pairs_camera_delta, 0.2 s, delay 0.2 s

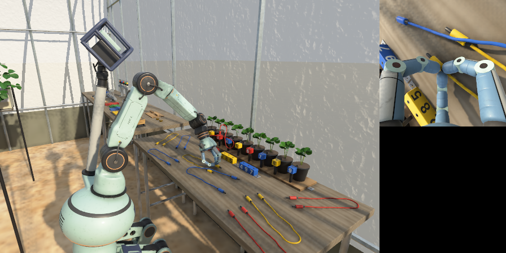R 134 201 1180, 36 91 -18, -53 36 77, 6, tips 0 -14 132, 8 4 133, -10 5 132. Base. Camera 561, -1 -95 -30

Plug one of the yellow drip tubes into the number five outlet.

position x=+0 y=-19 z=-6 rotation rx=+0.0 ry=+0.1 rz=+0.0 grip=-6 thumb thumb_x=+0 thumb_y=+5 thumb_z=-3 index index_x=-9 index_y=-4 index_z=-7 middle middle_x=+9 middle_y=-4 middle_z=-6 | base forward=+0 left=+0 turn_left=+0.0
